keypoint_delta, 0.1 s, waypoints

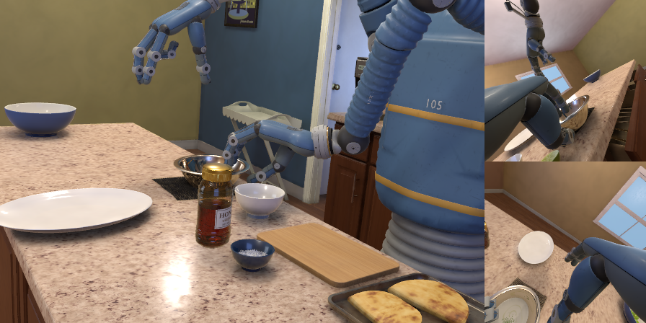R -173 136 1457, 0 100 0, -85 0 -53, 154, tips 26 -18 196, 41 167 199, 11 168 200, -19 64 107. L 33 370 1415, -61 77 17, 75 64 -20, 49, tips 27 -38 198, 37 -112 200, 7 -113 200, -22 -113 194. Camera 1352, 2 24 97, 100 -7 0

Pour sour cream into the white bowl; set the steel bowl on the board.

R500500500499501499499501499t500500500i500500500m499500500r500500500 L494511501502503499496497501t500501500i500501499m500500500r500500500
